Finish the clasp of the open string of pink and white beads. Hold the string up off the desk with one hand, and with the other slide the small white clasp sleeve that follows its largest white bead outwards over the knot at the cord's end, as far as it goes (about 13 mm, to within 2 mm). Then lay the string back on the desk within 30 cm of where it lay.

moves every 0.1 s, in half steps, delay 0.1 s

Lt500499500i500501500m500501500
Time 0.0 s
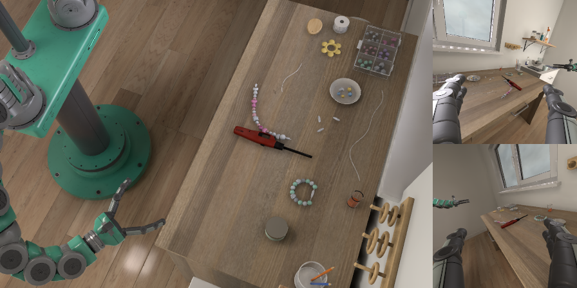C564 R438799347575507566564521426126t500425646i512574647m488574647e353751333 L495788544546507412412488453126t500575645i512426647m488426647e417743620

Rt500506500i500494500m500494500 L503502490501498502500t500494500i500506500m500506500
Rt500512500i500489500m500489500 L507506479504496502500t500488500i500512500m500512500
Rt500511500i500489500m500489500 L517514456508492504500t500488500i500512500m500512500
Rt500509499i500490499m500490499 L527524428512488509500t500490500i500511500m500511500
Rt500507500i500489500m500489500 L532528411513484510500t500493500i500511500m500511500e522498444
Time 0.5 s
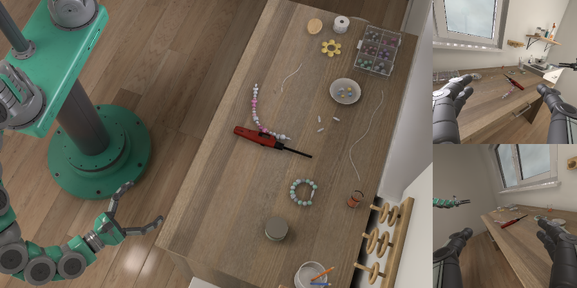C564 R438799347575507566564521426108t500437646i512562647m488562647e353751333 L498791536550512414415487449107t500563646i512439647m488439647e418743617

Rt500506500i500489500m500489500 L533528409516482510500t500495500i500511500m500511500e528496438
Rt500506500i500488500m500488500 L533532409517482512500t500495500i500511500m500511500e531498433
Rt500506500i500489500m500489500 L535532409516482510500t500494500i500511500m500511500e533504429
Rt500507500i500489500m500489500 L527528421515486509500t500493500i500511500m500511500e526512439
Rt500508500i500488500m500488500 L517520444511490507500t500492500i500512500m500512500e514516459
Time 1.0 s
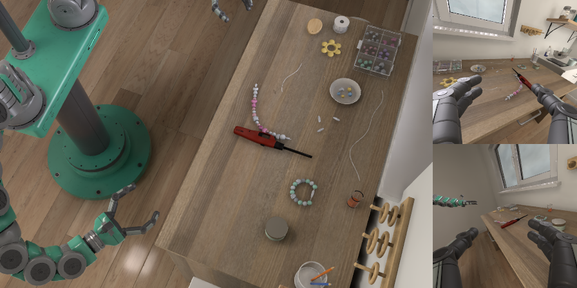C564 R438799347575507566564521426082t500446646i512545647m488545647e353751333 L508799512560528425425487436082t500554646i512455647m488455647e426743600

Rt500509500i500488500m500488500 L514512459509492505500t500491500i500512500m500512500e507518469
Rt500509500i500488500m500488500 L512510463508492504500t500491500i500512500m500512500e508514471
Rt500509500i500488500m500488500 L513510462507492505500t500491500i500510500m500510500e513508467
Rt500509500i500488500m500488500 L512514463507494505500t500491500i500506500m500506500e519496462
Rt500512500i500487500m500487500 L511512466505494503500t500489500i500504500m500504500e525480457
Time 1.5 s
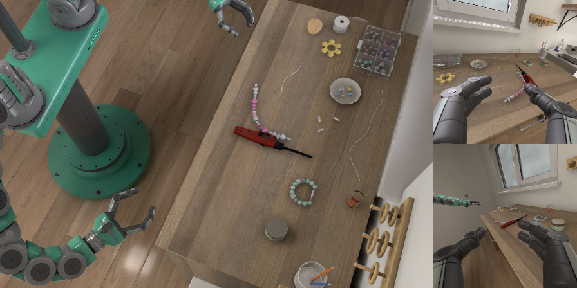C564 R438799347575507566564521426051t500459646i512528647m488528647e353751333 L512803501563536431430488430052t500541646i512471647m488471647e430746590

Rt500512500i500487500m500487500 L514510469505494503500t500488500e531462445
Rt500512500i500494500m500494500 L515510470505494503500t500495499i500505499m500505499e533452436
Rt500513500i500494500m500494500 L514512469505494503500t500486496i500512497m500512497e531454433
Rt500513500 L514510466505492503500t500496499i500502499m500502499e528456422
Rt500504499i500495499m500495499 L517516451509490505500t500499501i500496501m500496501e531450394
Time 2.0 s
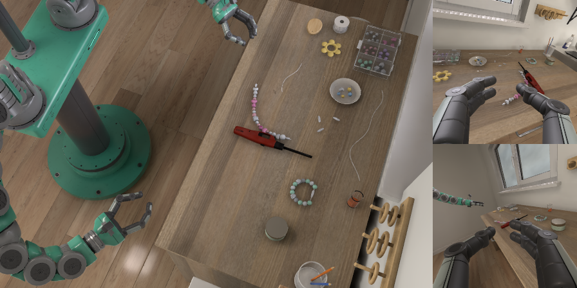C564 R438799347575507566564521426020t500478646i512515647m488515647e353751333 L516806492565541436434490426028t500525644i512480645m488480645e438738575

Rt500512495i500489496m500489496 L523520439511488507500e530450367
Rt500503499i500499499m500499499 L526522429512488506500t500502501i500496501m500496501e526456348
Rt500510497i500495498m500495498 L530528418515486509500e520466327
Rt500496502i500505502m500505502 L531528417515484509500e510478327
Rt500498502 L525522432511486507500e500488358
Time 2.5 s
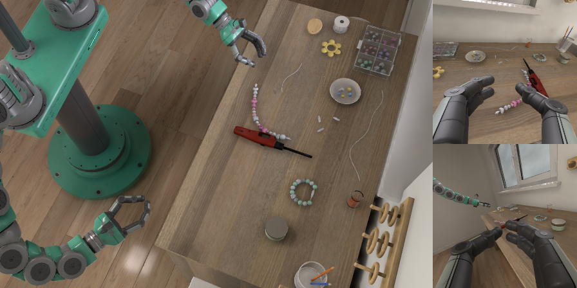C564 R438799347575507566564521426002t500489643i512508645m488508645e353751333 L523813473568553449443494418035t500527646i512474647m488474647e446727540

Rt500497502 L518516448509490505500e493494381
L517512454508490504500e484496383
L517514451508490504500e479506379
L518522448509490505500e478518380
L520522444509490505500e480528394
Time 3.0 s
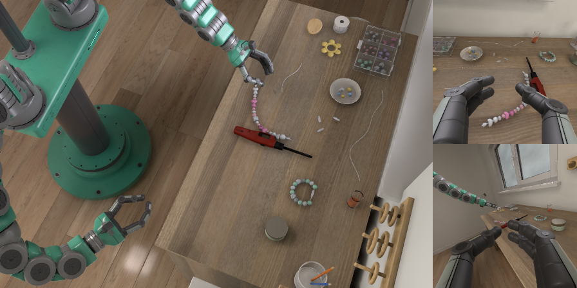C564 R438799347575507566564521426009t500486645i512512647m488512647e353751333 L528818459569560460451498413036t500527646i512474647m488474647e445726506

L523520436509488505500e486532407
L528528425512486509500
L529534414513486510500
L529538411513486507500e523560429
L530544415512488506500e535564437
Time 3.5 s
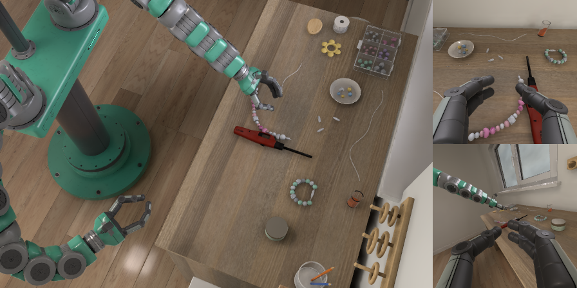C564 R438799347575507566564521426009t500486645i512512647m488512647e353751333 L535826439567570475461504408036t500527646i512474647m488474647e444736481

L532540427508490504500e536562446
L527536441507492502500e530558454
L520526461506494501500e518544465
L512516480503496500500
L507508492
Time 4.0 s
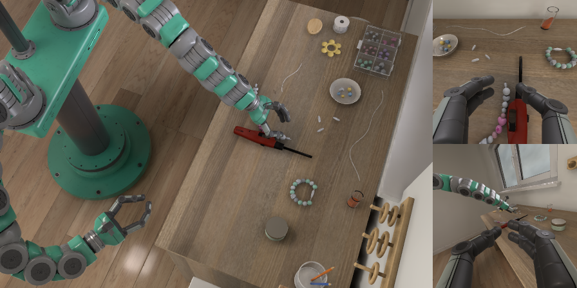C564 R438799347575507566564521426009t500486645i512512647m488512647e353751333 L542835423566574485468509406036t500527646i512474647m488474647e452751467

L504502502
hold
hold
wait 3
L501500502
hold
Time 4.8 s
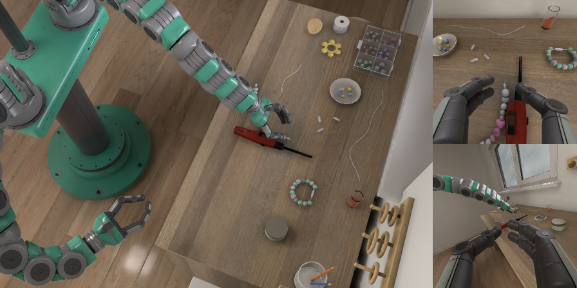C564 R438799347575507566564521426009t500486645i512512647m488512647e353751333 L542836422566574485469509406036t500527646i512474647m488474647e453753466

L501500502
hold
Lt500499500i500501500m500501500
L501506502t500498500
L502518503t500490497i500508498m500508498
L505534503t500497500i500503500m500503500
L507548502t500492498i500506499m500506499
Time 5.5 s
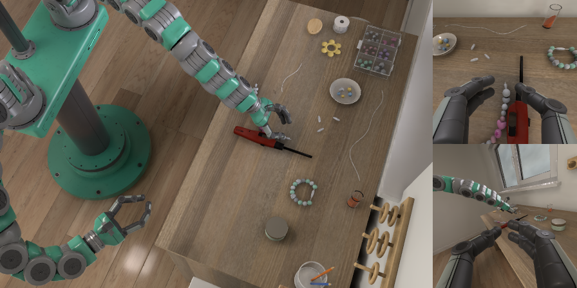C564 R438799347575507566564521426009t500486645i512512647m488512647e353751333 L543838423566574485469509406031t500524645i512476646m488476646e453754466

L507552502t500484494i500512496m500512496
L504548502t500502501i500499501m500499501
L501532502
L500518500
L502510499t500505501
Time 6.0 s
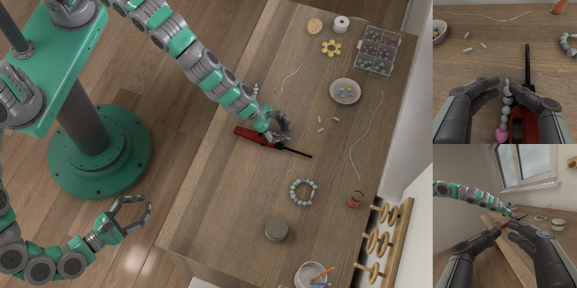C564 R438799347575507566564521426009t500486645i512512647m488512647e353751333 L544850424566574485469509405020t500518644i512481646m488481646e456763466

Lt500503501i500499500m500499500
hold
R500500500
Lt500499500
Lt500498500
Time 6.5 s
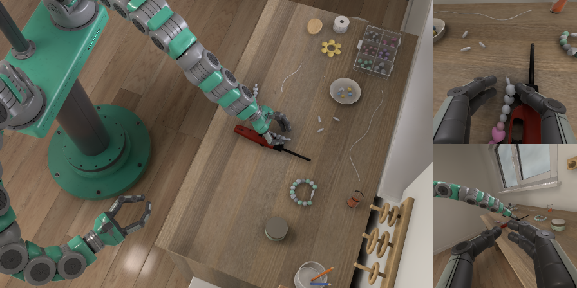C564 R438799347575507566564521426009t500486645i512512647m488512647e353751333 L544851423566573485468509406030t500525646i512478647m488478647e456764466

Li500501500m500501500
L499502498i500506500m500506500
L498502491
L499502488i500506500m500506500
L498502491i500506500m500506500
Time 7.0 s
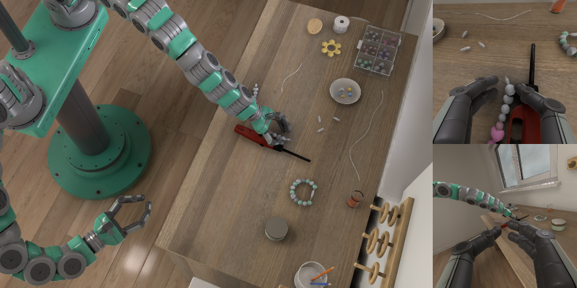C564 R438799347575507566564521426009t500486645i512512647m488512647e353751333 L544851423566574485469509406025t500524646i512482647m488482647e456765465

L498500491i500506500m500506500
Li500506500m500506500
L499500496i500506500m500506500
Li500506500m500506500
L499500498t500498499i500501499m500502499
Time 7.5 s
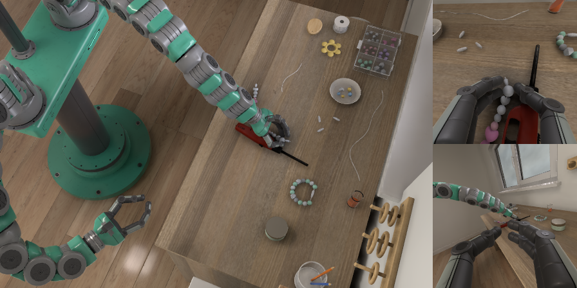C564 R438799347575507566564521426009t500486645i512512647m488512647e353751333 L544851421566574485469509406016t500523646i512490647m488490647e456765464

L499500498t500489497i500506497m500507497
Lt500481493i500511494m500512494
Lt500481492i500512494m500514493
Lt500483493i500509496m500517492
Lm500521490
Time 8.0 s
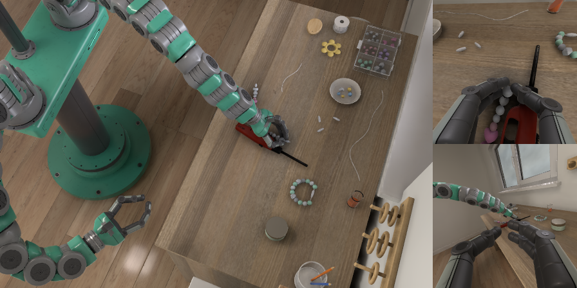C564 R438799347575507566564521426009t500486645i512512647m488512647e353751333 L544851420566574485469509406004t500517644i512502642m488490647e456766464

Lt500487495
L499500498t500486495i500502499m500523489
hold
Lt500485494i500502499
Li500503499m500524488
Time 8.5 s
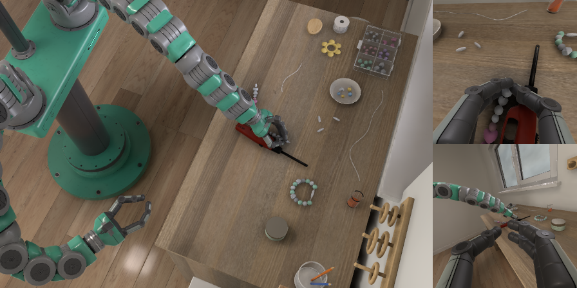C564 R438799347575507566564521426009t500486645i512512647m488512647e353751333 L543851420566574485469509406002t500516644i512506641m488489648e456766464

Lt500484493
hold
hold
hold
hold
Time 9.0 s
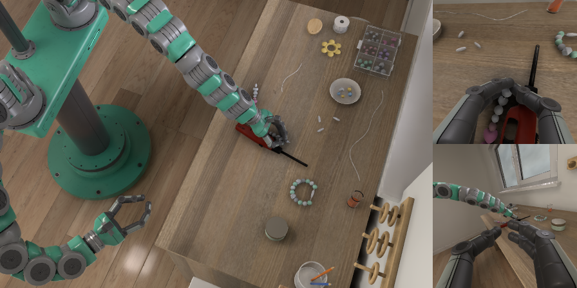C564 R438799347575507566564521426009t500486645i512512647m488512647e353751333 L543851420566574485469509406001t500516644i512507641m488489648e456766464

R507500509 L500492503
R518498519499498498500 L498478507503504500500t500484494m500525488
R533498535499494498500 L495456514504508502500
R545496551499492498500 L493438521504512502500
R558494564498490497500 L487430538508520504500i500503499m500526487
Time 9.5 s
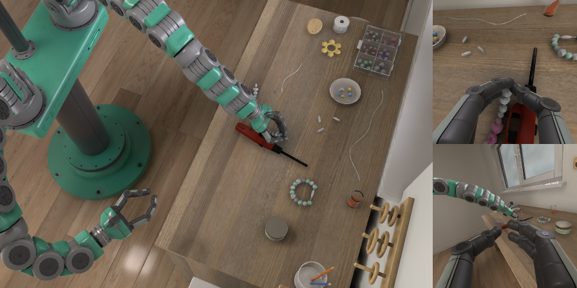C564 R443799353573506568566520428009t500486645i512512647m488512647e357751334 L543844422565574484465511407001t500516645i512507641m488489648e455760465

R565494571496490495500 L479432554512526506500
R566494575496490495500 L478426560512530509500
R566492575498490494500 L475430563513530510500
R566492575499490496500 L477430561513530507500
R568492574498490497500 L477430561513532507500
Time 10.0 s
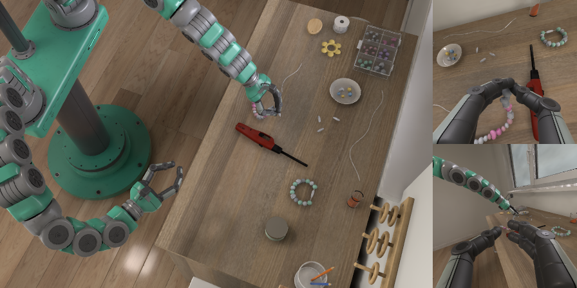C564 R461797373566505575574515434009t500486645i512512647m488512647e374750342 L537825437556579476442517421001t500516645i512507641m488489648e453738481

R568494574496490495500 L476432560512532509500
R565494573496490495500 L477432558512530509500
R565494573498490497500 L476432560513530507500e488462573
R566494575498490497500 L478432560513530507500e485474568
R568496577498490494500 L484434558513530507500e487482551
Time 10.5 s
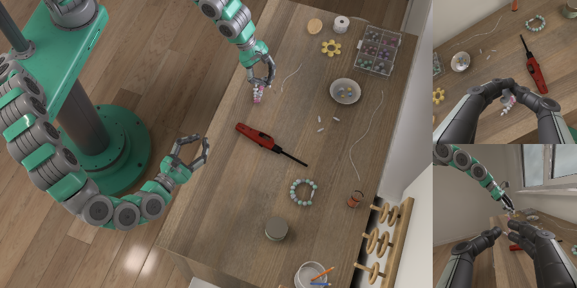C564 R479795394558505582581511442009t500486645i512512647m488512647e393749354 L529805452543585470420521444001t500516645i512508641m488490648e451723503

R566496575499490496500 L488442553516532508500e491488527
R566496575498490497500 L494444548516530508500e495492504
R569494575496492495500 L500450538515528509500e502494486
R569492575498492494500 L502458529513526507500m500527486e510496477
R566492575499490496500 L503464520512524506500
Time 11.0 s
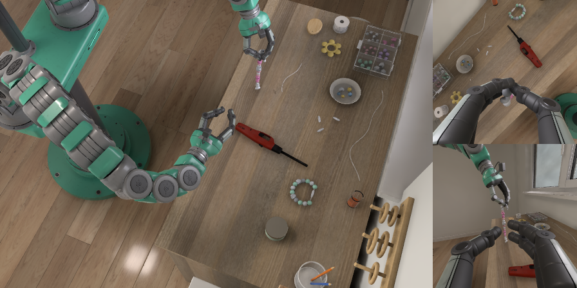C564 R498794415549505587587506451009t500486645i512512647m488512647e414752368 L527791465529591470406520471001t500516645i512508641m488490648e449719510

R566494575498490497500 L504472515509520505500
R568494577498490497500 L505478509505516503500
R568494577499490496500 L503486508504510502500e511498491
R566494578498492494500 L502492506504506502500e509498495
R560498580499494496500
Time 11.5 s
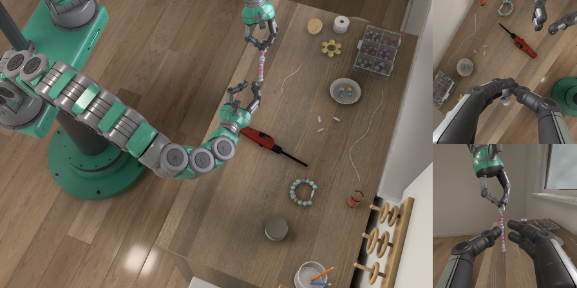C564 R516792437539505592592502461009t500486645i512512647m488512647e432758384 L527784468522593472403519487001t500516645i512508641m488490648e452718506

R553498581500496497500
R541500575
R528502559
R518504539
R510502525
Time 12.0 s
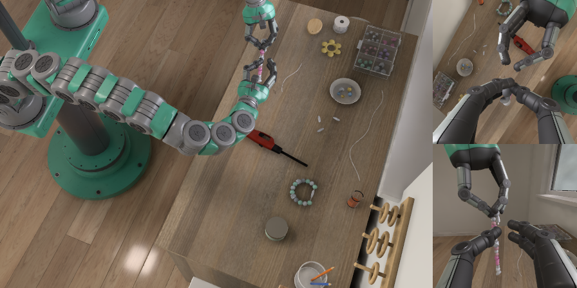C564 R527792456536505593593500464009t500486645i512512647m488512647e444764398 L528784468521594472403518488001t500516645i512508641m488490648e452718506

R504502512
R500500503499500498500
hold
hold
R500502503505498506500
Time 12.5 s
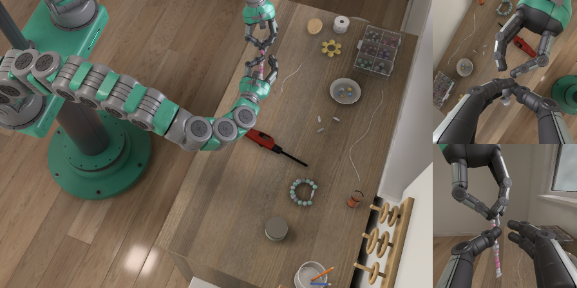C564 R528792458537505593593499463009t500486645i512512647m488512647e445764401 L528784468521594472402518487001t500516645i512508641m488490648e452718506

R498504507508496514500
R496506511513494520500
R494506515518492526500
R495506517519492528500
R495504517518492526500
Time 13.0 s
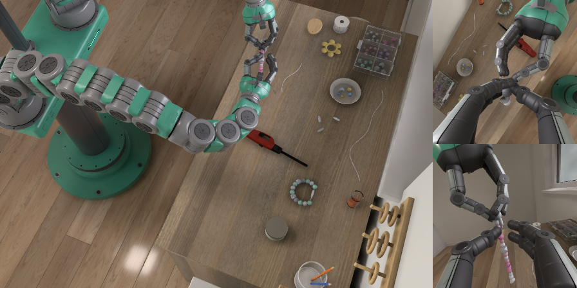C564 R527793461531501595593520469009t500486645i512512647m488512647e447768401 L528784468521594472403518487001t500516645i512508641m488490648e452718506

R499500518516492523500
R502498519512494519500 Lt500484494m500528485
R502498516507498509500
R503498510504498505500
hold
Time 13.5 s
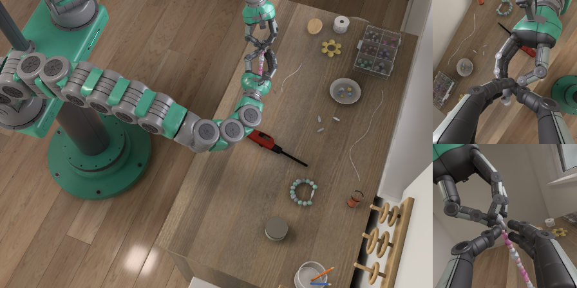C564 R527793466527495596590538477009t500486645i512512647m488512647e449774404 L528784468521594472403518487001t500517645i512508641m488490648e452718506

R500498500501500502500
hold
hold
R500498500t500502500i500497500m500497500
R500496500t500504500i500495500m500495500
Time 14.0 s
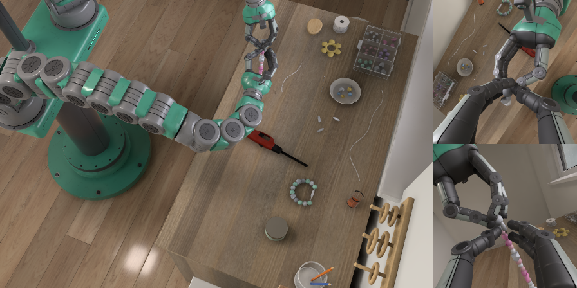C564 R527793466526495596589539478009t500486645i512512647m488512647e449775404 L528784468521594472403518487001t500517645i512508641m488490648e452718506

R500496500t500504500i500495500m500495500
Rt500504500i500494500m500494500
Rt500501500i500499500m500498500
Rt500509495i500491495m500493496
R501498502t500519490i500483491m500486492
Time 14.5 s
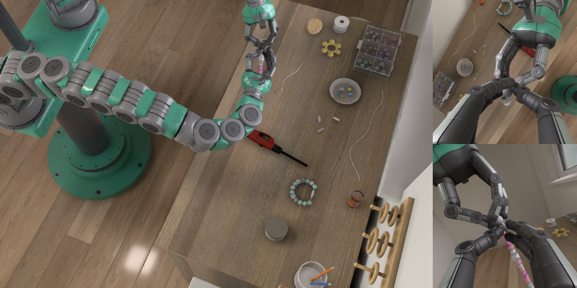C564 R527793466526495596589539478000t500490645i512509648m488506647e449774404 L528784468521594472402518487000t500517645i512508641m488490648e452718506

Rt500525485i500477487m500481489
R500500500i500480489
Rt500519488i500482490m500484491
Ri500483491
hold
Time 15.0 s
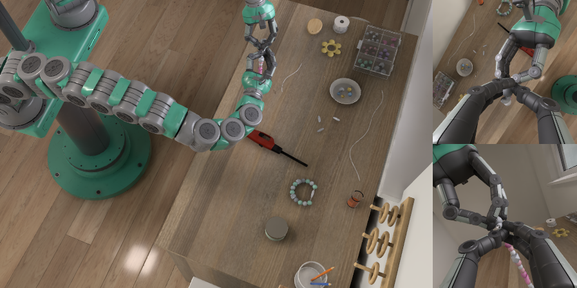C564 R527792466527495596589539478000t500499641i512502644m488501644e450774404 L527784468521594472402518488001t500517646i512508641m488491648e452718506

Ri500482491
Rm500484492
Rt500516490i500483491
R497504500t500507495i500492495m500493496
R496508498t500493501i500505500m500507501
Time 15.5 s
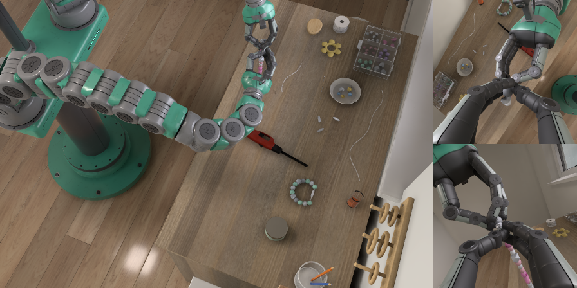C564 R527793466527495596589539478000t500499641i512502645m488501644e450774404 L527784468521594472402518487001t500517646i512508641m488491648e452718506

Rt500485504i500512502m500514503
Rt500486504i500512503m500513503
Rt500490503i500509502
hold
Rt500499500i500501500m500501500
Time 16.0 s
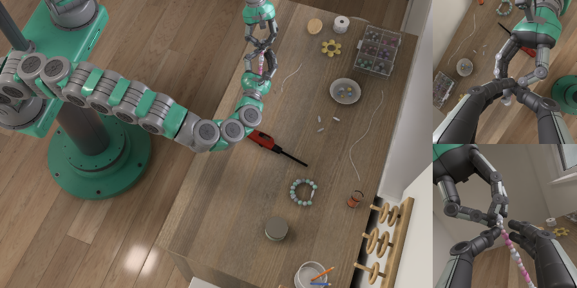C564 R526793466526495596589539478013t500484645i512514647m488514647e449775404 L528784468521594472402518487001t500517646i512508641m488491648e452718506

hold
Rt500501500
Rm500499500
hold
hold
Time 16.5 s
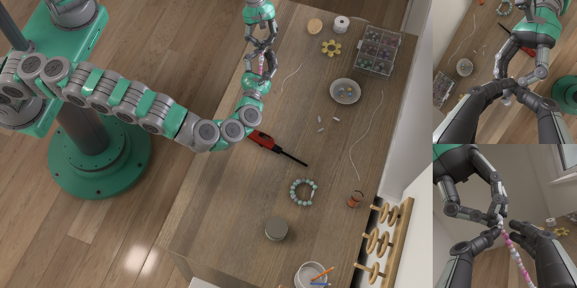C564 R527793466526495596589539478013t500484645i512515647m488514647e449775404 L528784468521594472403518487001t500517646i512508641m488491648e452718506

hold
hold
hold
hold
hold
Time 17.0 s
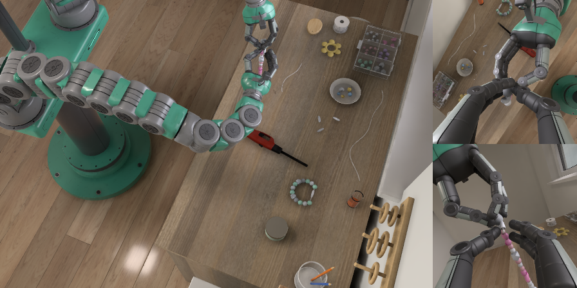C564 R527793466526495596589539478012t500485645i512515647m488514647e449775404 L528784468521594472403518487001t500517646i512508641m488491648e452718506

hold
hold
hold
hold
hold
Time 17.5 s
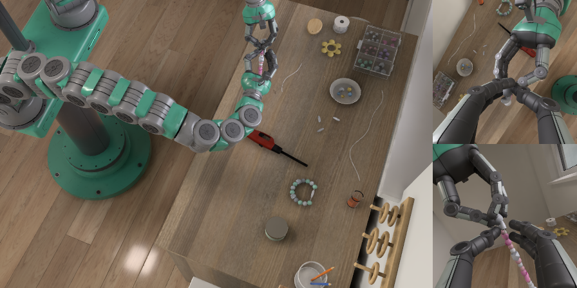C564 R527793466526495596589539478012t500485645i512515647m488514647e449775404 L528784468521594472403518487001t500517646i512508641m488491648e452718506

hold
hold
hold
R502500499498500494500
R502500496497502490500
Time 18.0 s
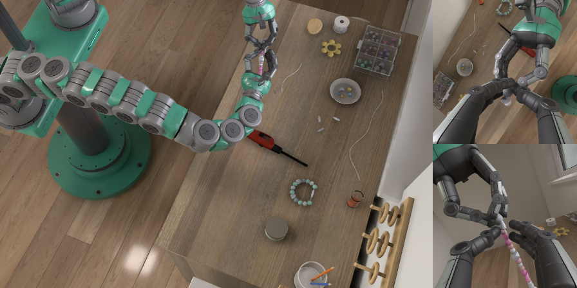C564 R527793466526495596590538478012t500485645i512515647m488514647e449775404 L528784468521594472403518487001t500517646i512508641m488491648e452718506

hold
hold
hold
R500500500498510494500
R499500498496520488500
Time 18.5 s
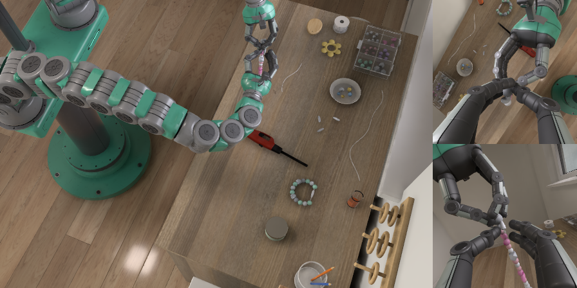C564 R527794465528495596591534475012t500485645i512515647m488514647e449775404 L528784468521594472403518487001t500517646i512508641m488491648e452718506

R496498501495526487500
R496498501493528485500
R496498498493526485500
R497498500493524488500
R497500500495520491500
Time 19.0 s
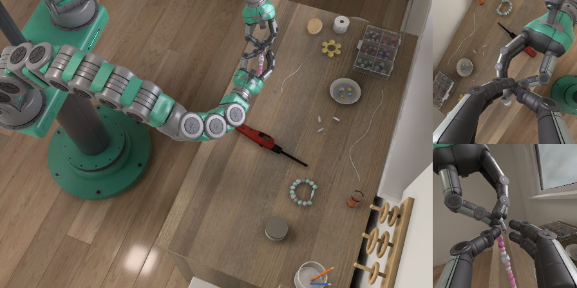C564 R526793465550493587586520452012t500485645i512515647m488514647e441762406 L528784468521594472402518487001t500517646i512508641m488491648e452718506

R500498500495512494500 Lm500528484
R499498498498506497500
R500500500
hold
R500500500
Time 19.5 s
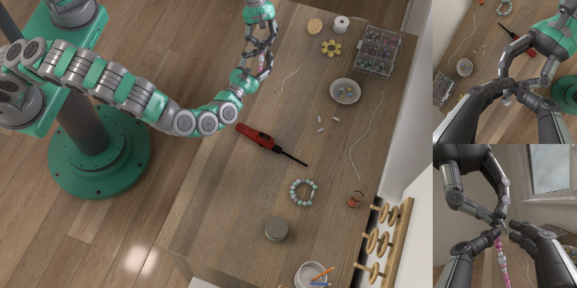C564 R526793465557493582582515445012t500485645i512515647m488514647e437758407 L528784468521594472402518487001t500517646i512508641m488491648e452718506

Rt500502501i500497500m500497500
R501500502t500504501i500494500m500495500
R502498503t500505500m500495500
Rt500506500i500494500m500495500
Rt500506500i500494500m500495500
R500500500t500501499i500498499m500499499
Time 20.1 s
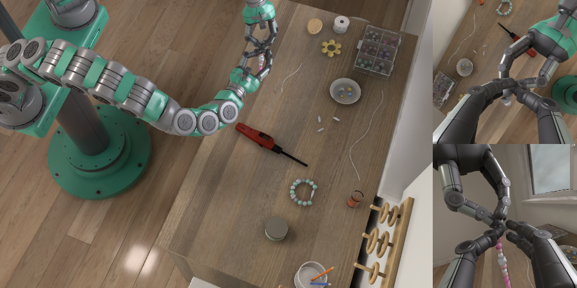C564 R527792465557493582582515445001t500490646i512509647m488508647e438758408 L528784468521594472403518487001t500517646i512508641m488491648e452718506

Rt500510494i500490495m500493496
Rt500520488i500482490m500486492
Rt500526483i500477487m500481489
Rt500519488i500483491m500485492
Rm500484492
